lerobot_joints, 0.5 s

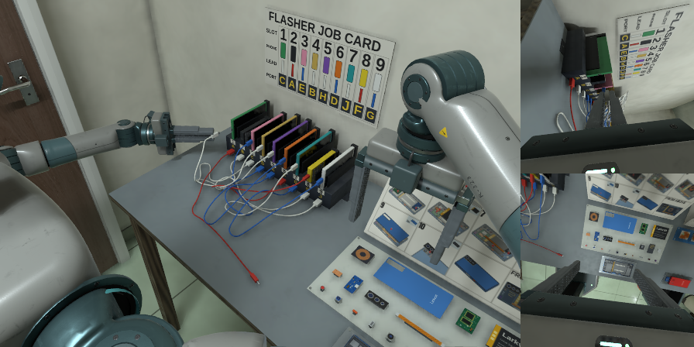R joints 92 57 -62 117 -74 115 -116, 490 -324 288, 0 0 -100, 0 -100 0, 128. L joints 23 56 -31 90 154 -36 -7, 684 317 107, 62 -79 -1, -1 -2 100, 12. Torso joints 657. Base. Camera 39 -425 756, 59 50 -64, 64 -77 -1
{"right_j1.pos": 91.9, "right_j2.pos": 56.8, "right_j3.pos": -62.2, "right_j4.pos": 117.4, "right_j5.pos": -74.4, "right_j6.pos": 115.3, "right_j7.pos": -115.7, "right_grip.pos": 100, "left_j1.pos": 22.6, "left_j2.pos": 56.4, "left_j3.pos": -30.9, "left_j4.pos": 89.8, "left_j5.pos": 153.9, "left_j6.pos": -35.6, "left_j7.pos": -7.3, "left_grip.pos": 9, "t1.pos": 656.5, "forward.pos": 0.0, "left.pos": 0.0, "turn_left.pos": 0.0}

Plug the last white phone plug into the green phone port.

{"right_j1.pos": 92.0, "right_j2.pos": 56.9, "right_j3.pos": -62.1, "right_j4.pos": 117.5, "right_j5.pos": -74.4, "right_j6.pos": 115.3, "right_j7.pos": -115.6, "right_grip.pos": 100, "left_j1.pos": 23.5, "left_j2.pos": 49.4, "left_j3.pos": -26.2, "left_j4.pos": 84.9, "left_j5.pos": 143.2, "left_j6.pos": -36.6, "left_j7.pos": -0.1, "left_grip.pos": 0, "t1.pos": 656.1, "forward.pos": -0.1, "left.pos": -0.1, "turn_left.pos": 0.0}
